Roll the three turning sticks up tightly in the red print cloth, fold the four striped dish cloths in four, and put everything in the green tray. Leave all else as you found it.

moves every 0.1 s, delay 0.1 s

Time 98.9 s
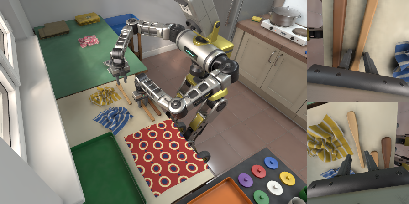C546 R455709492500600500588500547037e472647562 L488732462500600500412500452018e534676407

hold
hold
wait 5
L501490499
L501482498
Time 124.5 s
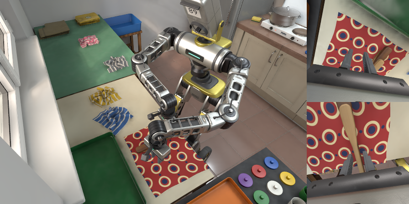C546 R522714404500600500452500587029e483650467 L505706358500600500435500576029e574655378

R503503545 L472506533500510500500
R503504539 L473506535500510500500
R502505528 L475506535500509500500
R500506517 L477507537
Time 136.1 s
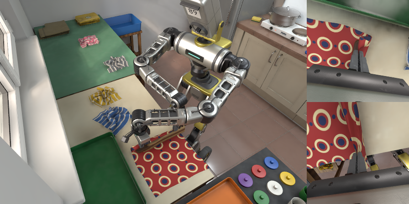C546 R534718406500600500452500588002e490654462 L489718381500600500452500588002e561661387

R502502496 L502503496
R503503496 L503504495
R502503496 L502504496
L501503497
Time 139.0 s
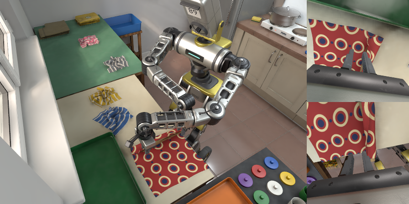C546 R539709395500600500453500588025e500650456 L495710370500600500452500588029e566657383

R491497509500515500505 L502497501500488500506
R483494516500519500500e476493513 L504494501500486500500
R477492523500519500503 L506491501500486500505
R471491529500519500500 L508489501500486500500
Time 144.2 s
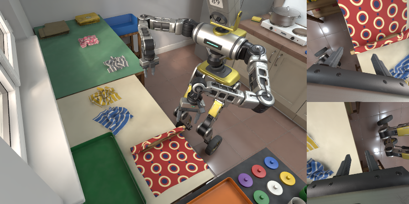C546 R499700500500600500588500548040e490644571 L546699405482597483402483508080e626659400

L506505507492516506500
L505504507492516506500
L505504507492516506500
L505505506491516506500
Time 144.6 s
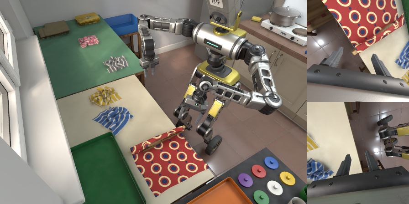C546 R499700500500600500588500548040e490644571 L549700408468592478409477534080e635660399

L505505506491516506500
L504504505492516505500
L504504504490515503500
L503505504487514502500
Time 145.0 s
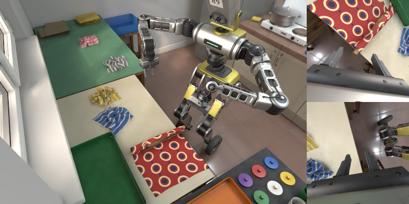C546 R499700500500600500588500548040e490644571 L551702410456586474421477557080e643661399

L503505504486513501500
L503505503486512501500
L503505503486512501500
L503506503486512501500
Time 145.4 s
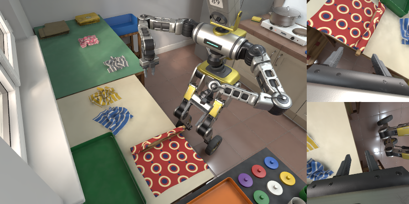C546 R499700500500600500588500548040e490644571 L552704411449579466434489575080e646662400

L503506503485512501500
L502506503485512501500
L502506503486512501500
L503506503486512500500
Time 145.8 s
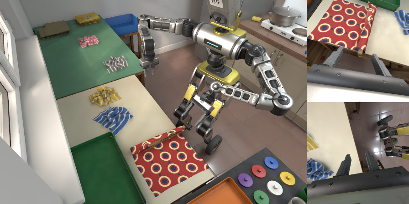C546 R499700500500600500588500548040e490644571 L553707413441570460449506586080e649664401

L503506503485512500500
L502506502485512501500
L502506502486512501500
L502506503486513501500
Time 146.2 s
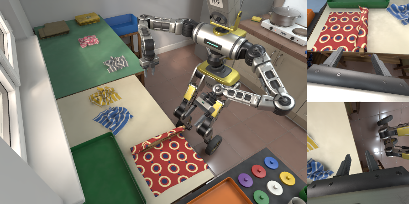C546 R499700500500600500588500548040e490644571 L554710414433560457465525590080e653666402

L502506503486513501500
L502507503485512501500
L501506502484510500500
L501507502483507499500
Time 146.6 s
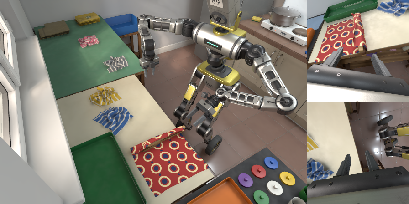C546 R499700500500600500588500548040e490644571 L555712415424549457480545587080e657667403

L501507503482505499500
L501507503482505499500
L501507503482505498500
L502507502482504498500e493507501
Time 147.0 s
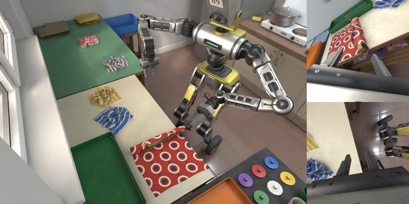C546 R499700500500600500588500548040e490644571 L555715416422538451487567573080e655671404

L501507503482504499500
L501507503481504499500
L501508503481504499500
L501507502482505499500
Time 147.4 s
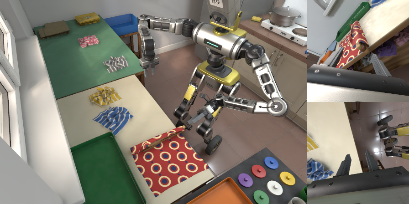C546 R499700500500600500588500548040e490644571 L556718417419525447492585552080e652675405

L501507502482505498500
L501507502482504498500
L500507503482504498500
L500507502482505499500
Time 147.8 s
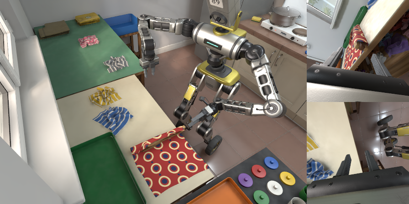C546 R499700500500600500588500548040e490644571 L556721418416513448497596528080e650679407

L500506501481505499500
L500507501482504498500
L497506501487503499500
L494506499492502499500
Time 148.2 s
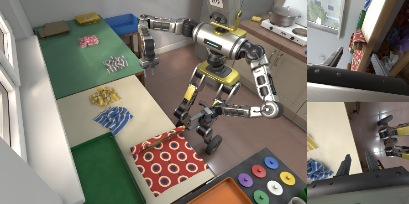C546 R499700500500600500588500548040e490644571 L556724419413501451500600504080e648681408

L491505496496501500500
L489504494
L493502496
hold
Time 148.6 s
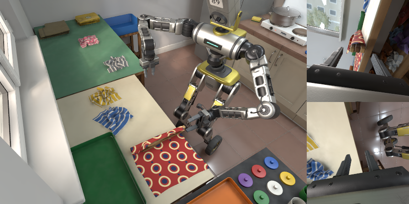C546 R499700500500600500588500548040e490644571 L552726417412499452499600500080e645683408

L500500500
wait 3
L497500498500500500497
L494500496500500500493
L490500493e491498498
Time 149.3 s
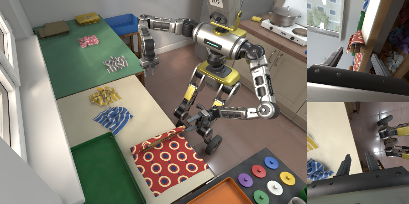C546 R499700500500600500588500548040e490644571 L551726417412500452500600500073e645683408

L487500490500500500497
L486499490
L487499491500500499494
L491499494
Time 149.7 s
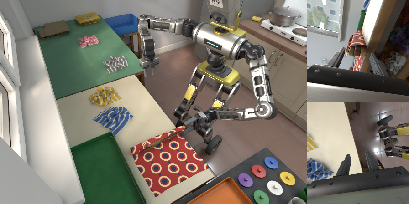C546 R499700500500600500588500548040e490644571 L546726413412500452500600500064e641682407

L496500496
hold
L499500500
L499500500500500500483
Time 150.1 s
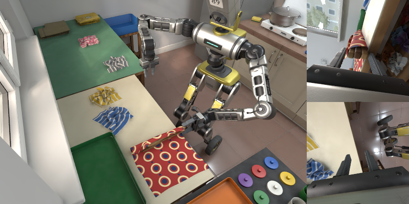C546 R499700500500600500588500548040e490644571 L544726412412500452500600500064e640682407

L500500500
L501500500500500500460
L500500500500500500460
L500500500500500500460
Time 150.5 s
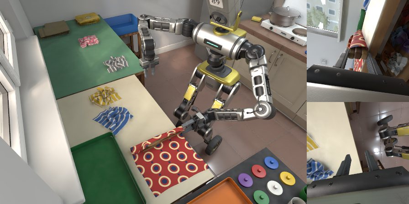C546 R499700500500600500588500548040e490644571 L544726412412500452500600500047e640682407

L500500500500500500460
L500500500500500500460
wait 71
L501500499507500504500
L502499497514500508500
L502499496517500510500
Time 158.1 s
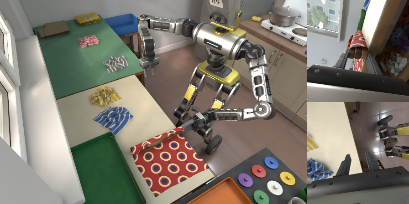C546 R499700500500600500588500548040e490644571 L544726411412500452496600507047e641682407

L502499496517500509500
L502499497517500509500
L502500497517500509500
L502500496517500509500
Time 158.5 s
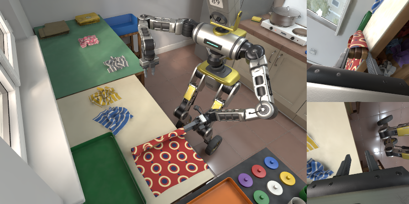C546 R499700500500600500588500548040e490644571 L545725410412500452483593531047e644682408

L503500496516500509500e503498499
L503501496516500509500
L502501496517500510500
L502501497517500510500
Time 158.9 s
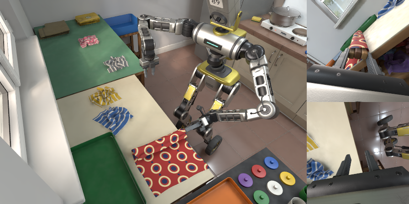C546 R499700500500600500588500548040e490644571 L546725408412500452471580553047e646682408

L502501497517500509500
L502501497516500509500
L502502496516501509500
L502502496516501510500
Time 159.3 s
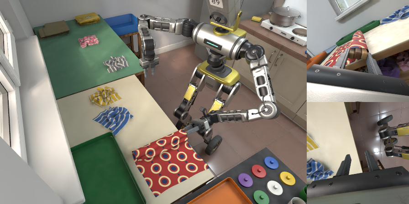C546 R499700500500600500588500548040e490644571 L547726407412500452461559570047e648683408

L502502497517500510500
L501502498517500509500
L501501498516500509500e500499500
L501501497516500509500
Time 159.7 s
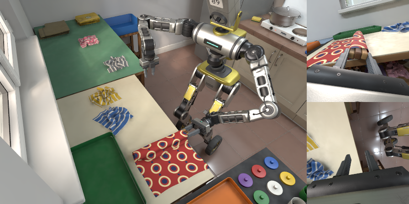C546 R499700500500600500588500548040e490644571 L548727405412500452455534582047e649683409

L501500497517500510500
L502500497516500510500
L502499497516500510500
L501498497516499510500
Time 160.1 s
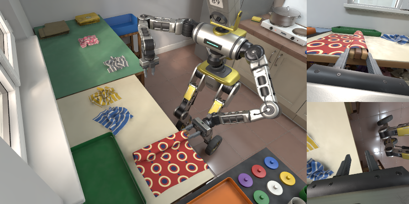C546 R499700500500600500588500548040e490644571 L548727404412501452453507588047e650683409

L502499497515499510500
L501499498509500506500
L501500499503500502500
L500500500
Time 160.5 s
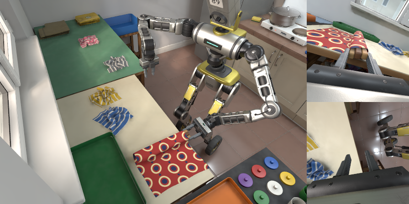C546 R499700500500600500588500548040e490644571 L549727403412500452453486587047e651683409

hold
hold
hold
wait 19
L501499499507500504500
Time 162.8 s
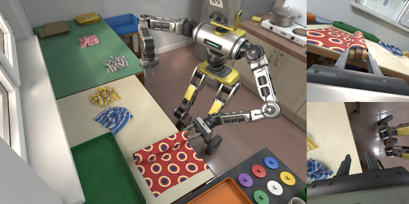C546 R499700500500600500588500548040e490644571 L549727403412500452452486587047e651684409

L501497498514500508500
L501497497517500510500
L502497496517500509500e502497498
L502498497517500509500
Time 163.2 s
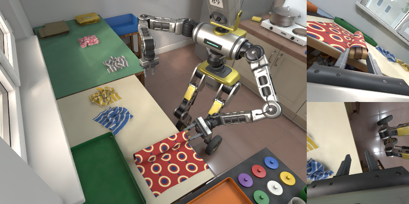C546 R499700500500600500588500548040e490644571 L549726402412500452456461581047e652683409

L502498497517500509500
L502498497517500509500
L502499496517500509500
L502499496517500510500
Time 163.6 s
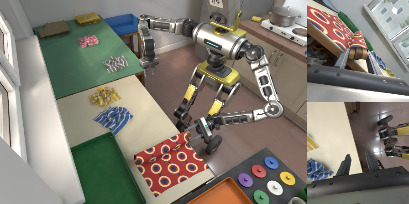C546 R499700500500600500588500548040e490644571 L550725400412500452463437568047e654683409

L502499496517500509500
L502499496517500509500
L502499497517501509500
L503500496516501509500
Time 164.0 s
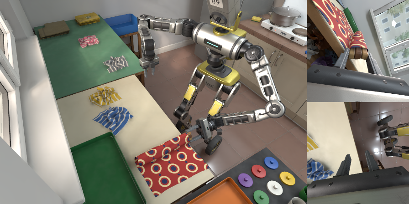C546 R499700500500600500588500548040e490644571 L551724399412500452473417549047e656682410

L503500496516500509500e501497499
L502500496517500510500
L502500496517500510500
L502501496516500510500
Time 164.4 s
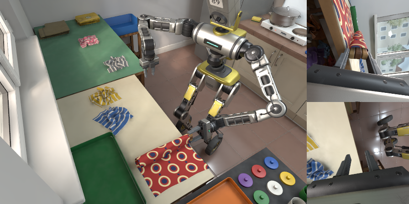C546 R499700500500600500588500548040e490644571 L552725397412500452485405527047e657682410

L502501496516500509500
L502501496516500509500
L502501497515500509500
L501501498510500506500
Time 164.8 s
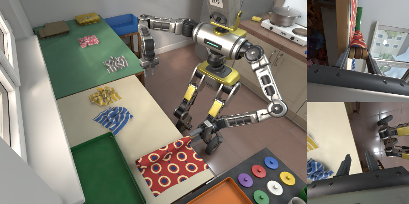C546 R499700500500600500588500548040e490644571 L553725395412500452498400504047e658682410

hold
hold
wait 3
L500501500500500500510
L500500500500500500509
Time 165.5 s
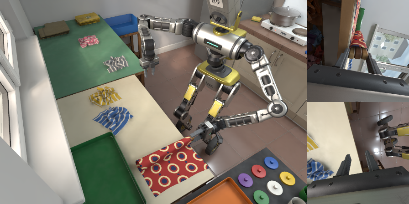C546 R499700500500600500588500548040e490644571 L553725395412500452500400500048e658682410

L500500500500500500515
L501500501
L503500501
L503500501488500493500
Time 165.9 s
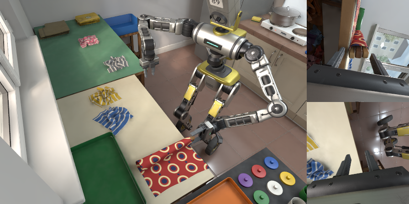C546 R499700500500600500588500548040e490644571 L553725395412500452500400500072e658682410

L501500501470500483500
L500500500458500476500e496495496
L500500500454500474500
L500499500453500474500
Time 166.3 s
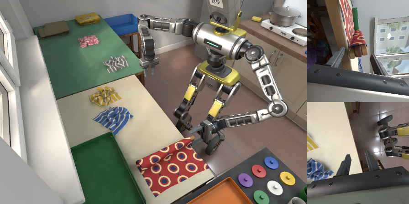C546 R499700500500600500588500548040e490644571 L554725396412500452476413544072e658681409

L500500500454500474500
L500500500454500474500e496496496
L500500500453500474500
L499500500453500474500
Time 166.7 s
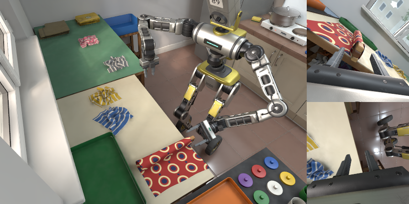C546 R499700500500600500588500548040e490644571 L554725396412500452454474585072e656679408

L500500500454500473500
L500500500454500473500e495496497
L500500500453500474500
L500500500453500474500
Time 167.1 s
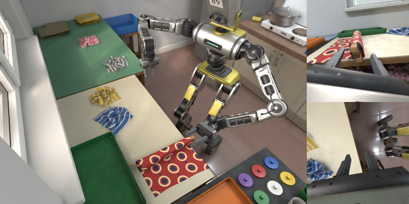C546 R499700500500600500588500548040e490644571 L554725396412500452459550576072e655678407

L500500500454500474500e495496497
L500500500454500474500
L500500500454500474492
L499500499465500480500
